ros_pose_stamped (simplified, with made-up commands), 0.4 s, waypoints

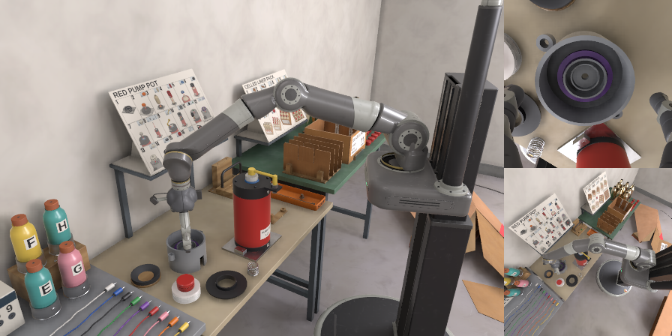R 756 175 130, 1 -4 -100, 41 -91 4, 150, tips 0 -88 176, 30 125 157, 0 86 178, -30 123 159. Base. Camera 287 1308 930, 18 -89 -42, -98 -20 -1
pose: {position: {x: 0.7561, y: 0.1748, z: 0.1302}, orientation: {x: 0.978, y: 0.209, z: 0.002, w: 0.020}}
gripper: {position: 0.1501}
thumb: {thumb_x: 0.0000, thumb_y: -0.0877, thumb_z: 0.1760}
index: {index_x: 0.0303, index_y: 0.1247, index_z: 0.1568}
middle: {middle_x: 0.0000, middle_y: 0.0857, middle_z: 0.1781}
ring: {ring_x: -0.0303, ring_y: 0.1226, ring_z: 0.1589}
base: {forward: 0.0000, left: 0.0000, turn_left: 0.000}

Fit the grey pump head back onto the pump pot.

pose: {position: {x: 0.7570, y: 0.1744, z: 0.0929}, orientation: {x: 0.978, y: 0.209, z: 0.002, w: 0.020}}
gripper: {position: 0.1498}
thumb: {thumb_x: 0.0000, thumb_y: -0.0874, thumb_z: 0.1762}
index: {index_x: 0.0303, index_y: 0.1248, index_z: 0.1570}
middle: {middle_x: 0.0000, middle_y: 0.0856, middle_z: 0.1781}
ring: {ring_x: -0.0303, ring_y: 0.1249, ring_z: 0.1567}
